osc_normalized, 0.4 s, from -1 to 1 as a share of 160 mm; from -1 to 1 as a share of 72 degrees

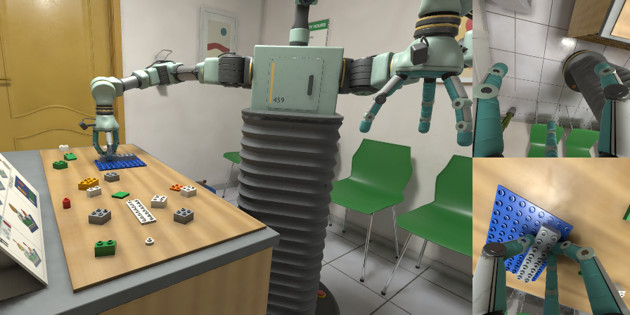R 137 -662 37, 3 4 -100, -70 -72 -5, 20, tips 0 -37 147, 8 5 144, -6 5 145. L 481 226 250, 0 0 -100, 0 -100 0, 142, tips 0 82 147, 71 -41 147, -71 -41 147. Base. Camera 1025 23 298, -95 -20 -23, -22 97 6

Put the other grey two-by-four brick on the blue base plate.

[-0.011, -0.001, -0.055, 0.000, 0.000, 0.000, 0.95, 0.000, 0.053, -0.030, -0.070, -0.031, -0.069, 0.070, -0.038, -0.069, 0.001, 0.003, -0.001, 0.000, 0.000, 0.000, -1.00, 0.000, 0.000, 0.000, 0.000, 0.000, 0.000, 0.000, 0.000, 0.000, 0.000, 0.000, 0.000]
